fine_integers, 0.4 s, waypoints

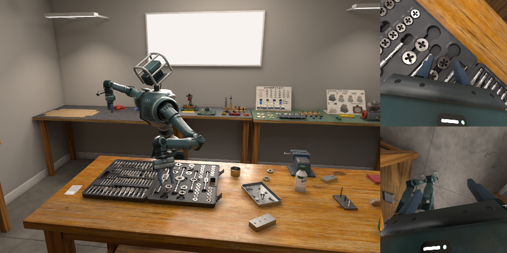R 301 -368 240, 0 1 -100, 0 -100 -1, 110. L 248 697 75, 6 55 -84, 100 -10 0, 48. Base. Camera 708 1869 756, -43 -85 -29, -89 45 -1
30057,-36796,24045,-31343,0,5,11000,24801,69661,7524,-19947,-18079,-5986,4835,0,0,0

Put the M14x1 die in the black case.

30087,-36781,24063,-31346,-1,2,11000,24989,69838,7630,-15688,-22335,-3738,4835,-8,0,0
